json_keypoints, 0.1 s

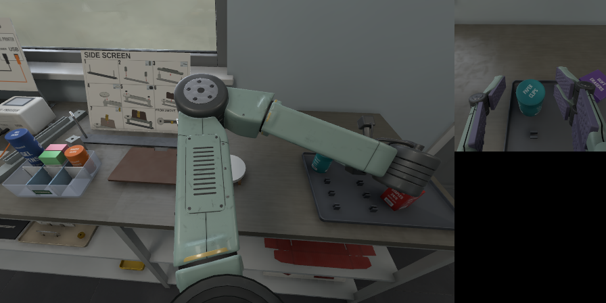R 663 -308 128, 85 -6 -53, -7 -100 0, 68. Base. Head 0 44. Camera 238 0 509, 72 0 -69, 0 -100 0
{"arm": {"points": [561.7, -301.3, 191.5, 666.0, -264.2, 127.7, 660.1, -351.9, 127.7]}, "base": [0.0, 0.0, 0.000], "head": [0.001, 0.766]}

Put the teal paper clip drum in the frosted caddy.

{"arm": {"points": [570.4, -302.5, 174.7, 674.7, -265.3, 110.8, 668.8, -353.0, 110.7]}, "base": [-0.1, -0.2, 0.000]}
